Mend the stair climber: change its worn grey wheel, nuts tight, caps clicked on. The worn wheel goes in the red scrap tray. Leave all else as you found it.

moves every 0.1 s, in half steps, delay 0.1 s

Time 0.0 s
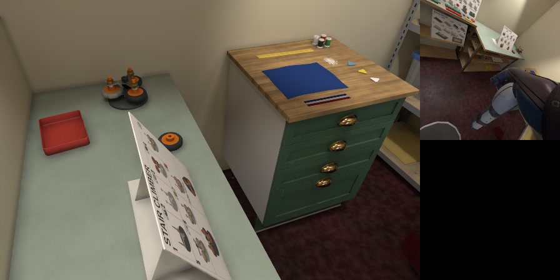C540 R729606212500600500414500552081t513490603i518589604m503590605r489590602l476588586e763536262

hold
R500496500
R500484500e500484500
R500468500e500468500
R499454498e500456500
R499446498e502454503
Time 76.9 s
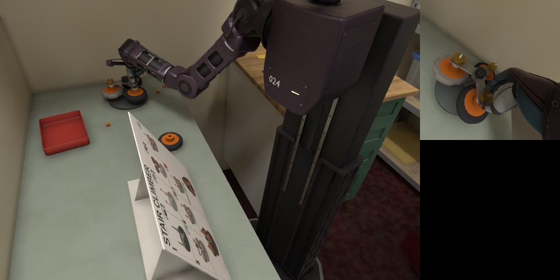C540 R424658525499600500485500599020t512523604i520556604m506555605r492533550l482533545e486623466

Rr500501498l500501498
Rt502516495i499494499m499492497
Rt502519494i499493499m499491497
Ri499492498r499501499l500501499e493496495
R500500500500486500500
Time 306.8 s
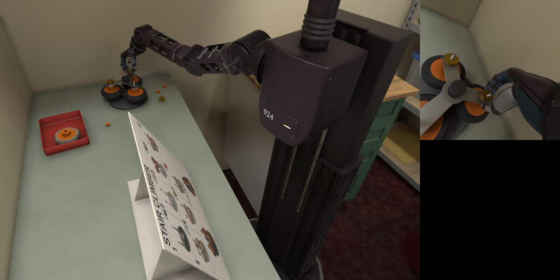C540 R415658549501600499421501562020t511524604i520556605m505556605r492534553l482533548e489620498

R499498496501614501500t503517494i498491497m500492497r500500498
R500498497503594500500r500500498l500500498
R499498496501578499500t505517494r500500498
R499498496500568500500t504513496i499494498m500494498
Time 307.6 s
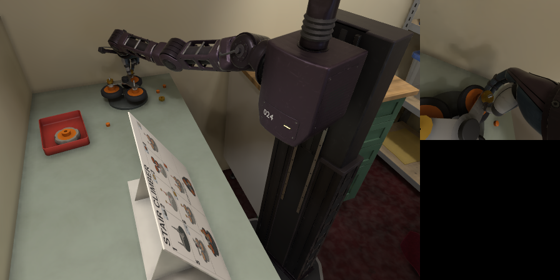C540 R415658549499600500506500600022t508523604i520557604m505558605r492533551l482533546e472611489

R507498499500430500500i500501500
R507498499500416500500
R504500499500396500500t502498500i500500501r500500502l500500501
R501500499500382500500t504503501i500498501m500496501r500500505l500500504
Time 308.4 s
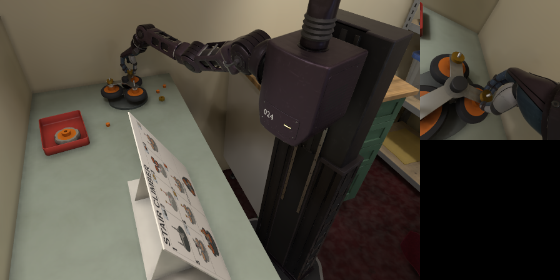C540 R415658550500600500406500534022t513521605i520556606m505556605r492533556l482533550e488618499

R502500496499556499500t501519494i499493498m499493497r500500497l500500498
R502500496500598500500t502521493i499492498m499491497l501500498
R500500494503620500500t502520493i499491498m499490497r500500498l501500498
R499498496503622500500r500500498l501500498
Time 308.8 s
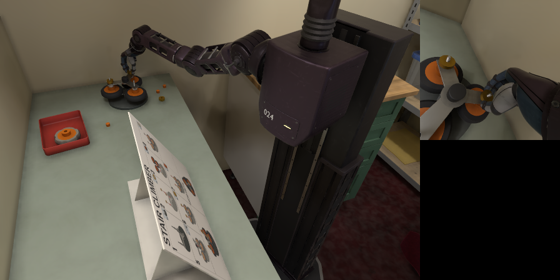C540 R415658549500600499428501570019t512524604i520555605m505556605r492534553l482533548e489621498

R500498497500604500500r500500498l500500498
R500498497500584500500m500489496r500500498l500500498
R499500496500572500500
R500498497500556500500t501511497i499495499m500494498
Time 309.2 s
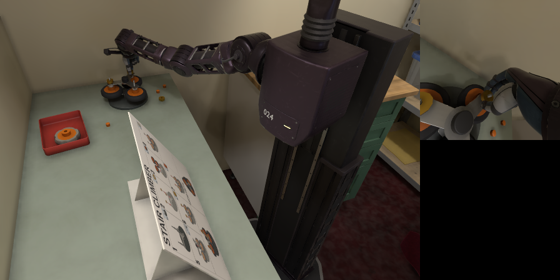C540 R415658549500600500489500599018t512524604i521554605m504556605r492534551l482533546e479618492

R504498499500530500500t501501500i499500500m500499500r500500501l500500501
R503498497500498500500t501498500i500503500m500502500
R504500496500464500500t501496500i500505500m500504500
R504500496499440501500
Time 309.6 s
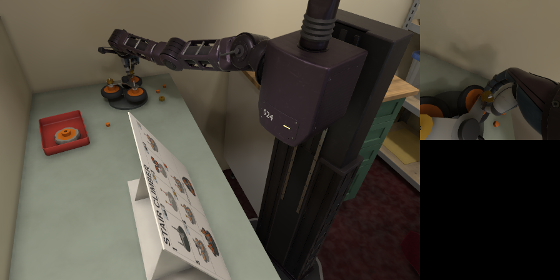C540 R414658549500600500503500600022t512522604i520556605m504558605r492533551l482533546e472611489

R507498499499430501500
R504496499500416500500i500502500r500500502l500500501
R503498497500394500500t501502500i500498500m501498500r499500504l500500504
R501500499500380500500t501505500i500495500m501495500
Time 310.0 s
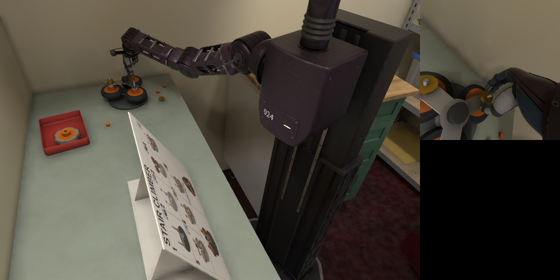C540 R415658549500600500451501587028t512519604i520560605m505560605r492533553l482533547e484621495

R503498500499378501500
R501498499500406503500i499496500m500496500
R500496497500452503500t500506499i499497499m500497499l500500499
R500498494500510500500t501513496i499493497m500495497r500500498l500500498
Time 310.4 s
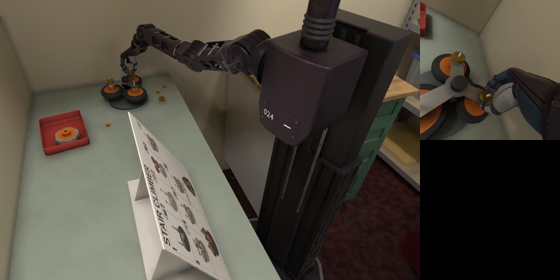C540 R415658550500600500406500533021t513522604i520556606m505555606r491534555l482533550e489617500

R500500494500568497500t501517495i499491497m500494497e505532482
R500498494501608499500t501514496i499493498m500496498r500500497l501500498
R500498494501626501500t503515496i498492498m499494498l501501498
R499498496501620501500t504516495i498491498m499493498r500500498e445494461
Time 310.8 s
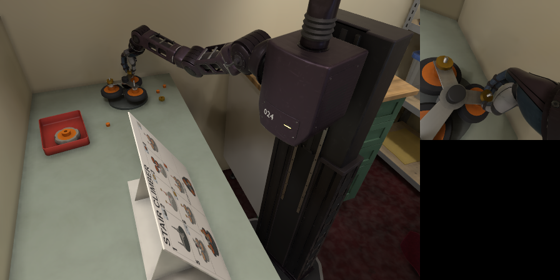C540 R415658549501600499432501573019t511524604i520556605m506555605r491533553l482533548e489621498

R499498496503596500500t505517494i498490497m500492497r500500498l500500498
R499498496501576499500r500500498l500500498
R499498496501566499500r500500498
R500496497500554500500t503510498i499495499m500496499r500500499
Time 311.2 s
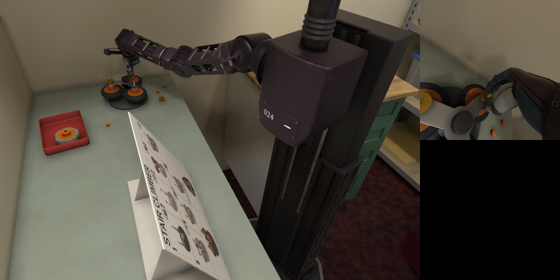C540 R415659549500600499489501599018t510524604i520555605m505555605r492533550l482534545e479618491

R500496497501530501500t500501500i500499500m500499500r500500501l500500501
R499496496500498500500t500498500i500502500m500502500
R502498496500460500500t501497500i500504500m500504500e534548510
R504498496500434500500
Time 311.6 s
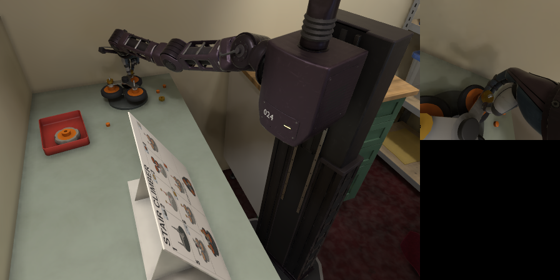C540 R414658549500600499502501600023t509522604i520557605m505558605r492533551l482534546e472611489

R508498500501420501500
R506498500500402500500e561532534
R504500499500384500500t503504500i500496500m500495500r500500505l501499504
R503498500500376500500
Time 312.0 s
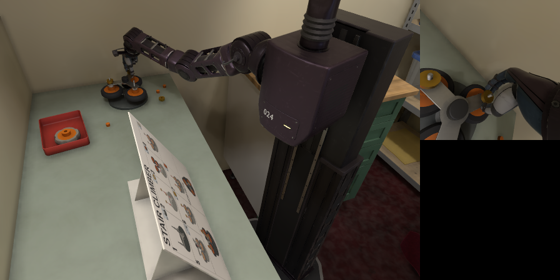C540 R415658549500600499444501583026t510521604i520559605m505559605r492533551l482534546e484623493

R500496500501384501500i500496500m500495500
R499496499500426503500t501503499i500498499m500499499r500501500
R500498494501478501500t500511497i499495498m500496498r500501498l500500498
R502498493500542500500t500520494i499492498m500494497r500500497
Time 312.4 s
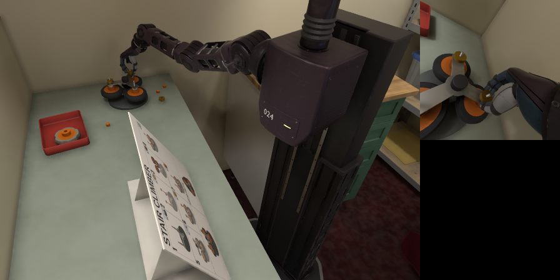C540 R415658550500600499405500532022t513522604i520557605m505555605r492534555l482533550e487617499

R502498496499590499500t500515496i499495499m500496498
R500498494500618500500t501515496i499493499m500494498r500500498l501500498
R497498494503626500500t504515495i499492498m500493498r500500498
R497498494503612500500t505517494i499491497m500493497r500500498l501500498
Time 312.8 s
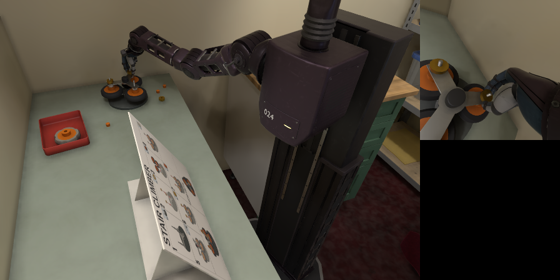C540 R416659549500600499441501581018t510525604i520556605m505555604r492534552l482533547e487623496

R497498497503590500500i499491497r500500498l500500498
R496498496500578500500t506517494r500500498
R499496496500562500500t504510498i499496499m500496499r500500499
R500496497500534500500t501501500i500500501m500499500r500500501l500500501
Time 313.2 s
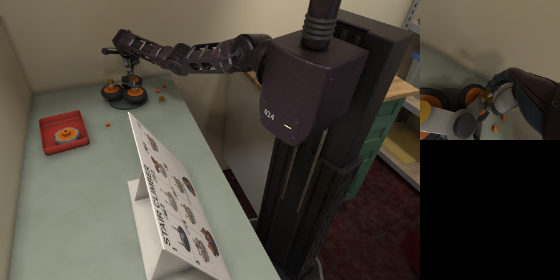C540 R415659549500600499499501600018t508525603i520556605m506555604r492533550l482533545e476616490

R499498496501498499500t501498500i500502500m500501500
R500498497500460500500t502497500i500504500m500503500
R503500497500436500500
R507498499500424500500i500501500
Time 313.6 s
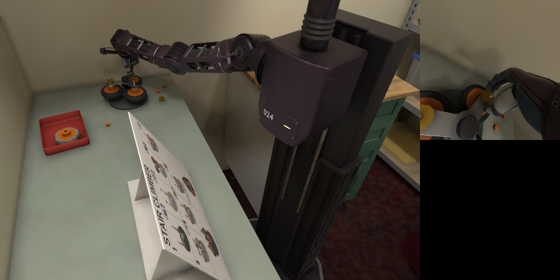C540 R414659549500600499490501600024t509522604i520559605m505559605r492533551l482533546e474614489

R506498497500406500500
R504498499500386500500t503503501i500496500m500496500r500500505l500500504
R503498500501378501500
R501498501500382503500i500496500m500496500
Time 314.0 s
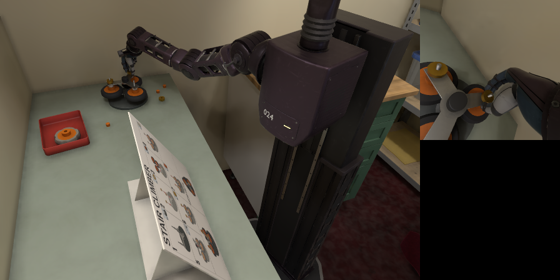C540 R415659549501600499429501571023t511522604i520557605m505557605r492533554l482533548e487623495

R500496500500418503500t501503499i500499500m500499500
R499496496501466501500t500511497i499495499m500497499r500501498l500500499
R500498494501528499500t500519494i499492498m500494498r500500497l501500498
R503498494500578497500t500517495i499494498m500495498
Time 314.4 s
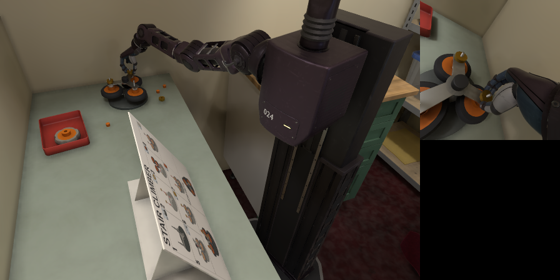C540 R415658550500600500406500534021t512522605i520556605m505556605r492534555l482533549e487617499

R502498496500610500500t501517495i499493498m499494498r500500498l501500498
R497498494501624501500t503517494i499491497m499493497r500500498l500500498
R497498494501616501500t505518494r500500498l500500498
R497496494503596500500t506519493i499489497m500492497r500500498l500500498
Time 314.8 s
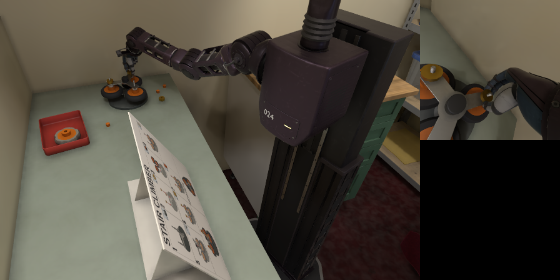C540 R415659549500600499454501589017t508525604i520556605m505554604r492534552l482533547e486623495

R496496496501580499500r500500498
R496496496501570499500
R500496497500546500500t509519494i498490497r500500498l500501498
hold
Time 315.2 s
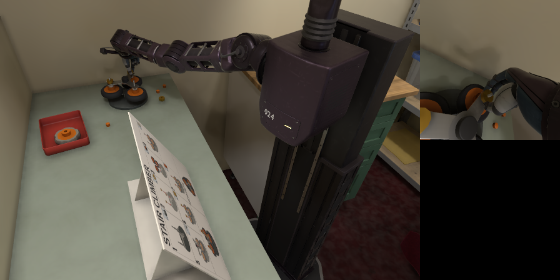C540 R415659549500600499505500600016t506526603i521555605m505555605r492533550l482533545e473613489

R500496497501504501500
Rt510520493r499501499l500501499
R500496497
hold
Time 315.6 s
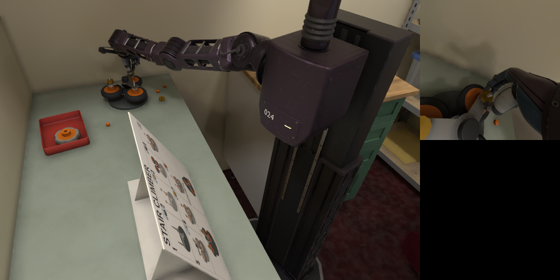C540 R415659549500600500509500600017t507525604i520555605m505554605r492534548l482535543e471610488

Rt511520493r500501499
Rt506511498i499495499m500496499r500501500
Rt499500500i500499500m500500501r500499500
R497498494500484500500t499498500i500502500m500502500r500499500
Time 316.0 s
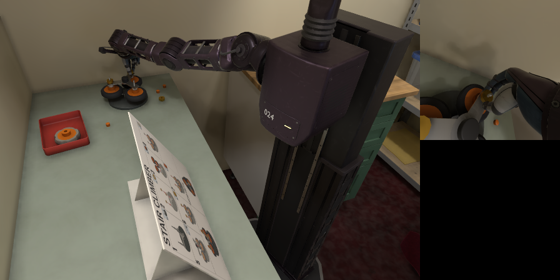C540 R415659549500600500509500600018t508524604i520555605m505555605r492535547l482535543e471610488

R499498496500456500500t500496500i500504500m500504500
R504498496500436500500i500504500m500503499
R507496499500426500500
R504498499500406500500i500500499
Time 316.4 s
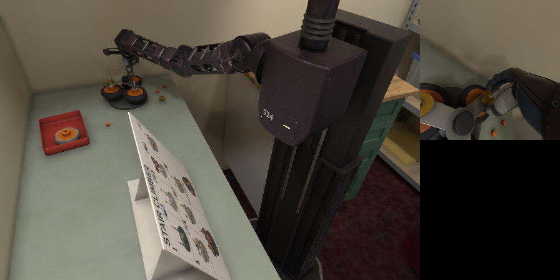C540 R415659549500600499477501597026t507521604i520559605m505559605r492534547l482535543e479618492

R501500499500386500500t505505500i500495500m501496500r500500508l500498507
R503498500500380500500i500496501
R501498499501382501500m500496501
R500498497500420503500i499499500m499500500
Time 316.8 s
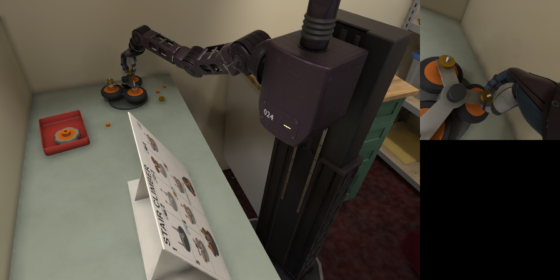C540 R415658549501600499416501554022t512523604i521557606m506557605r492534554l482533549e489621498

Rt501512497i498494498m500496498r500500499l501500499
R502498496500528500500t501522492i498490496m500491496r500500497l501500498
R502498496501580499500t499518494i499493497m500494497
R502498496501612499500i499492498m500492498r500500498l501500498
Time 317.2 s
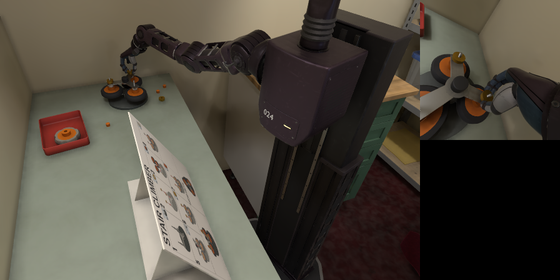C540 R415659549500600499411501546019t512524604i520556605m505556605r492534553l482533548e488618499

R499498496500622500500t500519494i499490498m500490497r500500498l500500498
R500498497501614501500t502521493i499489497m500489496r500500498
R500498497501592501500t503523491i498488496m499487494r500500498l500500498
R500498497500576500500t505524491i498490496r500500498
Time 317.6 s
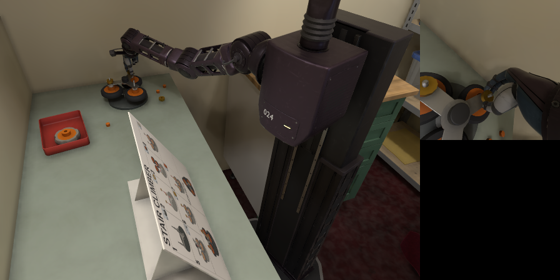C540 R415659549500600500470500595018t509525604i521554605m506557605r492534551l482533546e484621494

R500498497500568500500t504519494i498492498m499490497
R503496497500546500500t503507498i499497499m501496499r500501500
R504496496500516500500t501499500i500501500m501501500r500500501l500500501
R502498496500478500500t501497500i500503500m501503500
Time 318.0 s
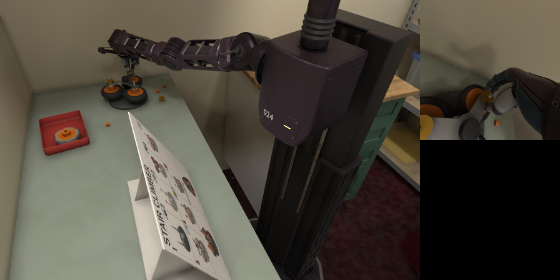C540 R415659549500600500508500600019t507524604i521555605m505557605r492534550l482533545e472610489

R504498496500450500500t501496500i500504500m500504500
R506498497500434500500t501497500e557558523
R506498500500424500500t501497500m500501500r500500501l500500501
R504500499500404500500t503498500i500502500m500499500r500500503e558526531
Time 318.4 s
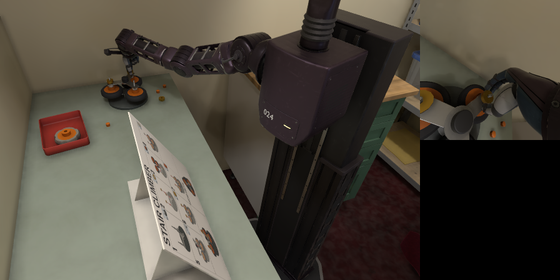C540 R415658549500600500474500597027t508520604i521559605m505561605r492533551l482533546e479618492

R504500499500386500500t504504501i499496500m500495500r500500505l500500504
R503498500499378501500
R501498499499388501500m500495500
R500496497500428503500t501502500i499499500m500499500
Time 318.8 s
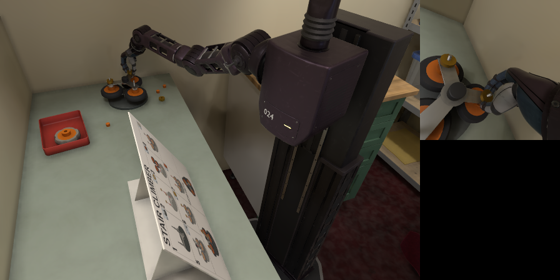C540 R415659550501600499414501551023t512522605i520557605m505557605r492533555l482533550e489621498

R499498496500480503500t501512496i499496499m500496498r500501498l501500499
R502500496500542500500t501522492i499492497m499492496r500500497l501500498
R502500496500590497500t502524491i499490497m499491496e501540477
R500498494500620500500i499490497m499491496r500500498l500500498
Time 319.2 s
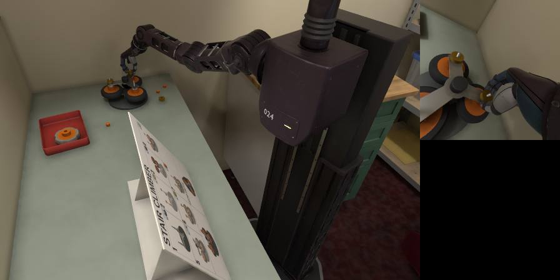C540 R416659550501600500413501549019t512524604i520556605m505555604r492534554l482533549e489618500

R497498494501626501500t504522491i498487496m500489496r500500498l500500498
R496498496503608500500t504522492r500500498
R497498497501584499500t505522492r500500498l500500498
R499498496500570500500
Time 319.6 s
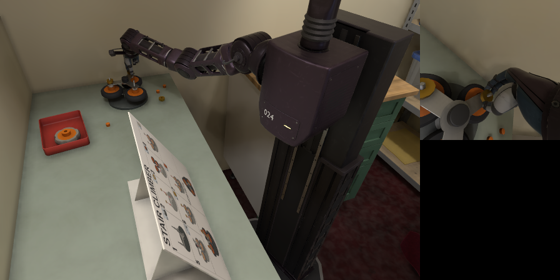C540 R415659549500600499473501596018t509525604i520555605m505554604r492534551l482533546e483621493

R499498496500562500500t505519494i499491498m500492497r500500498
R500496497501542499500t502507498i500497499m500497499r499500500
R500496497501514499500t501499500i500501500m500501500r500500501l500500501
R499498496500476500500t501497500i500503500m500502500e521532502
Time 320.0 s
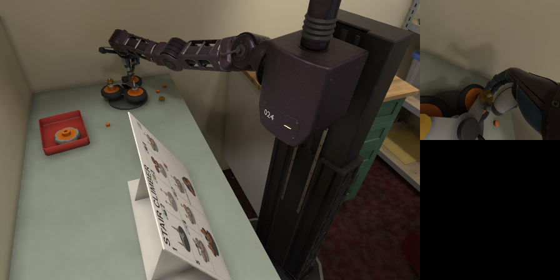C540 R415659549500600500508500600019t508524604i520555605m505555605r492533550l482533545e472611489

R502498496499446501500t502496500i500504500m500503500
R507500499500428500500
R507498499500410500500i499500500
R504498499500390500500t502500500i500500501r500500502l500500502
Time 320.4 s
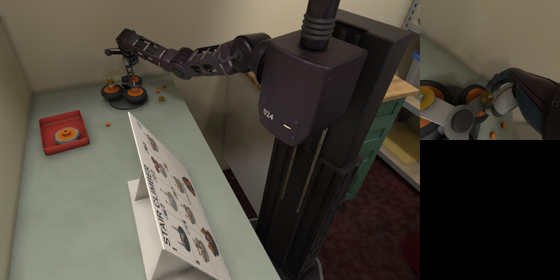C540 R415659549500600499470501595027t509520604i520559605m505559605r492534551l482533546e479620491

R504498499500378500500t503504501i500497501m500496501r500500505l500500504
R503498500501376501500i500496500m500496500
R500498500500404503500t502504501i500495500m500496500
R500498497500448503500t501504499i500496499m500498499e494460520
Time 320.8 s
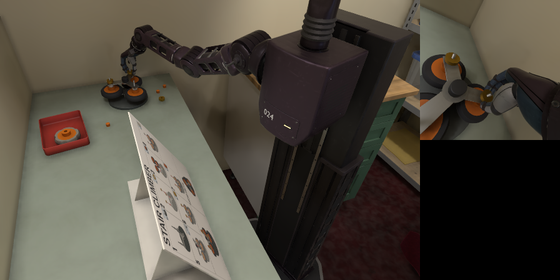C540 R415659550501600500410500544022t512522605i520557606m505556605r492533555l482533550e488621497

R500498494500508500500t501514496i499492498m500494498r500500498l500500498
R503500494500568497500t502523491i498489496m500491496l501500498e506534483
R502498493500608500500t502524491i498487496m500490496r500500497
R499498493500626500500t504524491i498485496m500489496l501500498
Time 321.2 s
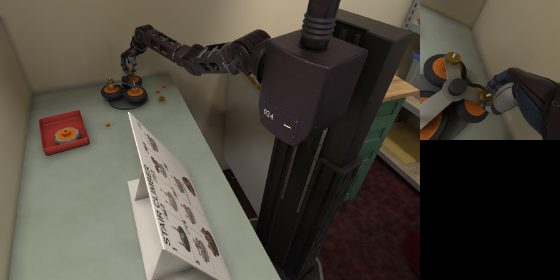C540 R415659550501600499418501557018t511525604i520556605m505554605r492534554l482533548e488620498

R497498494501620501500i498485495r500500498
R499498496503600500500m499488495r500500498l500500498
R499498496501582499500t507520493i498488496m499491496r499500498l500500498
R497498494500574500500t506514496i499492498m500493498r500500498
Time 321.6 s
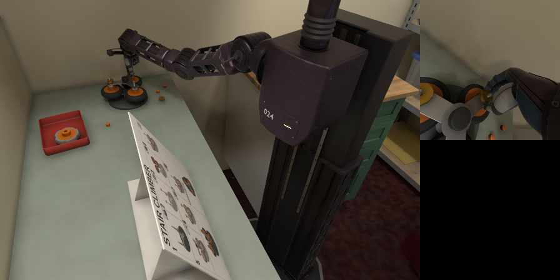C540 R415659549500600500480500598017t508525604i520554605m505554605r492533551l483533546e481621492

R500496497500550500500t502506499i499497499m501497499r500500501l501500500
R502496496500518500500t500499500i500501500m501501500l500500501
R500498494500478500500t501497500i500503500m500502500
R502498496500446500500t501496500i500505500m500504500l500500501
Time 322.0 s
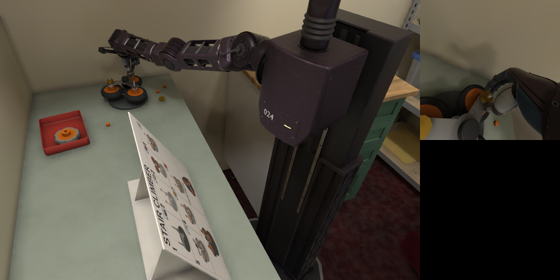C540 R415659549500600500506500600021t507523604i520556606m506556605r492533552l482533546e471610488

R506498497500430500500t503495500i500505500m500504499r500500501l500500501
R506498500500414500500t503497500i500503500r500500502l500500501
R504498499500396500500t503499500m500501500r500500503l500500503
R503498500500380500500t502505501i500494500m500496501
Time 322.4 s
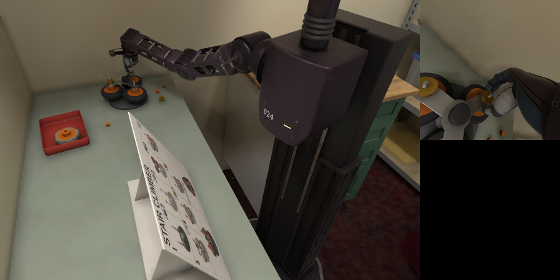C540 R415659549500600499455501589030t511518604i520561606m505561605r492533553l482533547e482621493

R503498500500378500500
R500496500500398503500t501505500i500494500m500495500
R500498497500442503500t501503499i499497499m500498499
R500498494500496500500t501513496i498493498m500495498r499501499l500500499
